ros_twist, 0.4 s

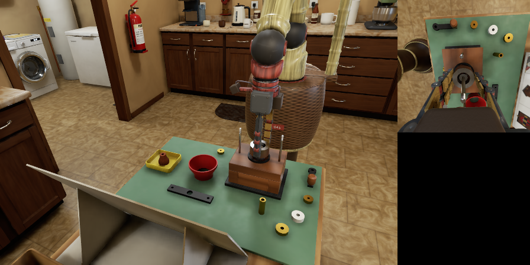R 630 -10 978, 0 0 -100, 100 -5 0, 54. Camera 1267 78 1399, -79 -35 -51, -38 93 -5

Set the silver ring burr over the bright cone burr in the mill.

twist: {linear: {x: -0.001, y: 0.001, z: -0.010}, angular: {x: 0.00, y: 0.00, z: 0.00}}
gripper: {position: 0.046}
